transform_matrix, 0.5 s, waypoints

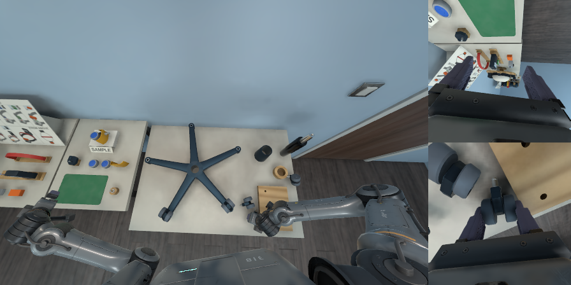R 76 -209 43, -5 2 -100, -51 -86 0, 56. L 286 691 267, 35 61 -71, -87 50 0, 94. Base. Head -8 69. Camera 215 -8 915, 36 -5 -93, -14 -99 0
right matrix: 0.856 -0.514 -0.047 0.076 -0.514 -0.858 0.023 -0.209 -0.052 0.005 -0.999 0.043; gripper: 0.056
left matrix: -0.355 -0.867 0.350 0.286 -0.614 0.499 0.611 0.691 -0.704 0.002 -0.710 0.267; gripper: 0.094
base: 0.000 0.000 0.000
head: -0.141 1.200

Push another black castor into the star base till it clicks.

right matrix: 0.854 -0.518 -0.042 0.078 -0.517 -0.855 0.027 -0.209 -0.050 -0.002 -0.999 0.069; gripper: 0.045
head: -0.139 1.198
